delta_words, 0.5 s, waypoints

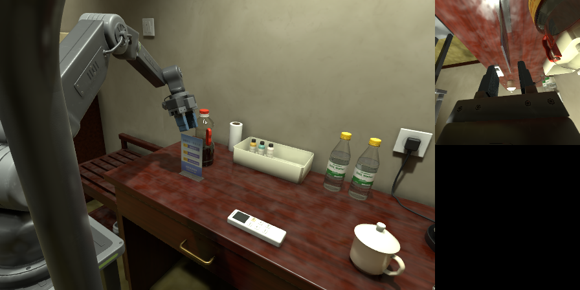R -91 267 797, 31 93 -21, 56 0 83, 38. Camera 467, 2 39 92, 100 -5 0

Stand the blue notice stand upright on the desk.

R right 16 down 48 near 10 tipaway 0 close 38
